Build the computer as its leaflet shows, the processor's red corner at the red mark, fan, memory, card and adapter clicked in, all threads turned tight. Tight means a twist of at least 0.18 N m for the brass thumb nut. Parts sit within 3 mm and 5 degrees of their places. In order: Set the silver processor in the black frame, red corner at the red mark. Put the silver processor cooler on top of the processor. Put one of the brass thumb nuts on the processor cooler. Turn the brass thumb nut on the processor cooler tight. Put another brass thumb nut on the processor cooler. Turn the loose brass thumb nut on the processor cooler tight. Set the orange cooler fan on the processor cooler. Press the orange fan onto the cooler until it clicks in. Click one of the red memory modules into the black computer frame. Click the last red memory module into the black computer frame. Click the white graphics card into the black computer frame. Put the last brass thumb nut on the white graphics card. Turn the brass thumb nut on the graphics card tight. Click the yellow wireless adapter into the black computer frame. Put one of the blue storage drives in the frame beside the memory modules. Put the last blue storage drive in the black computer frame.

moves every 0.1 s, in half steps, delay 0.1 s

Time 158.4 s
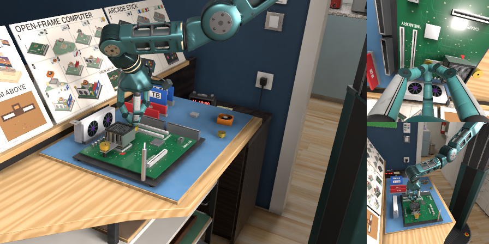C525 R476616511500600500430500428000t500494653i506503653m494504652e529542495

R501500498500396500500t500515492i481489488m516491490
R504498500500388500500t500508496i490494494m507496496
R504500500502388501500t500504498i495497497m503498499
R502502501502388501500t500504497m503498498
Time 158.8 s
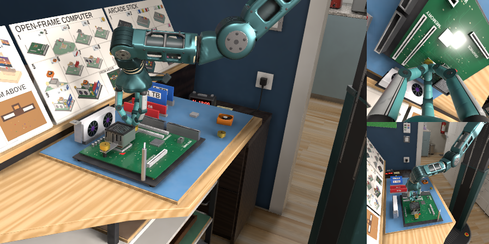C525 R476616511500600499486499401000t500494653i506503653m493504652e539551493

R500502500500386500500t500504497m503498498
R500502500500386500500i495497496
R502502501499388502500
R502500501499392502500i495497497
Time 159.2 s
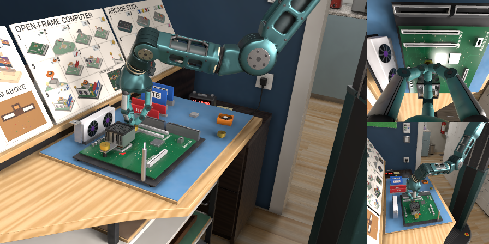C525 R476617511501600500572500430000t500493653i507504653m493504652e556561495

R501508503499416502500t500504498
R499526502499458502500
R500532500500512500500
R503530499498562499500t500506497i492495496m507496496
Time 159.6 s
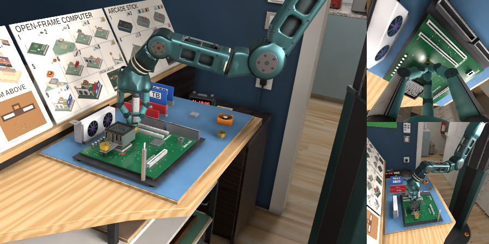C525 R476617511499600500596501472000t500493652i506504652m493504652e559562497

R501530498497594496500t500513493i484491490m514492491
R501530498497610496500t500518490i478487485m520488486
R501528498497616496500
R502528496499616497500
